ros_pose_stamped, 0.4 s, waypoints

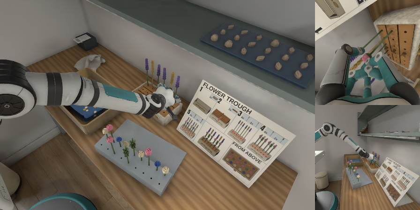R 870 -104 194, 80 28 -53, -33 94 1, 43, tips 0 -25 146, -11 3 116, 19 26 147, -19 26 146, 21 7 90. Base. Camera 379 -506 847, 46 46 -76, 72 -69 2
pose: {position: {x: 0.8701, y: -0.1045, z: 0.1944}, orientation: {x: -0.144, y: 0.863, z: 0.085, w: 0.477}}
gripper: {position: 0.0433}
thumb: {thumb_x: 0.0000, thumb_y: -0.0245, thumb_z: 0.1465}
index: {index_x: -0.0106, index_y: 0.0033, index_z: 0.1159}
middle: {middle_x: 0.0191, middle_y: 0.0262, middle_z: 0.1465}
ring: {ring_x: -0.0186, ring_y: 0.0260, ring_z: 0.1462}
little: {little_x: 0.0205, little_y: 0.0067, little_z: 0.0903}
base: {forward: 0.0000, left: 0.0000, turn_left: 0.000}

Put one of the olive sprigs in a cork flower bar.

pose: {position: {x: 0.7176, y: -0.1468, z: 0.2240}, orientation: {x: -0.178, y: 0.848, z: 0.121, w: 0.485}}
gripper: {position: 0.0438}
thumb: {thumb_x: 0.0000, thumb_y: -0.0245, thumb_z: 0.1472}
index: {index_x: -0.0129, index_y: 0.0042, index_z: 0.1116}
middle: {middle_x: 0.0190, middle_y: 0.0265, middle_z: 0.1463}
ring: {ring_x: -0.0187, ring_y: 0.0261, ring_z: 0.1462}
little: {little_x: 0.0200, little_y: 0.0069, little_z: 0.0936}
base: {forward: 0.0002, left: 0.0000, turn_left: 0.000}
